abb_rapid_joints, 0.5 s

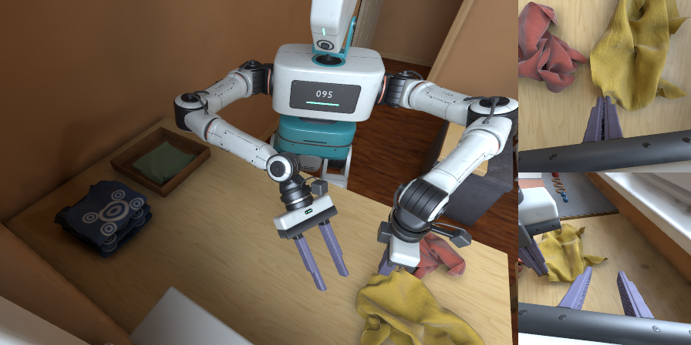R joints 97 24 -96 89 -114 41 -141, 640 47 127, 60 51 -62, 64 -76 0, 50. L joints 108 25 -113 71 -73 84 -58, 566 187 65, 1 7 -100, 99 -17 0, 2. Torso joints 208. Base. Camera 906 -62 690, -69 -13 -71, -18 98 0
T_ROB_R: MoveAbsJ [96.7,23.6,-96.4,89.0,-113.6,41.4,-140.6], vmax, fine, tool0;
T_ROB_R: g_MoveTo 49.9;
T_ROB_L: MoveAbsJ [108.5,24.6,-112.5,70.9,-72.7,84.2,-57.9], vmax, fine, tool0;
T_ROB_L: g_MoveTo 1.7;
Set_torso [207.6];
Set_base [0.0,0.0,0.0];

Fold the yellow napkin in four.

T_ROB_L: MoveAbsJ [109.8,24.1,-112.0,72.5,-72.6,85.7,-57.9], vmax, fine, tool0;
T_ROB_L: g_MoveTo 0.0;
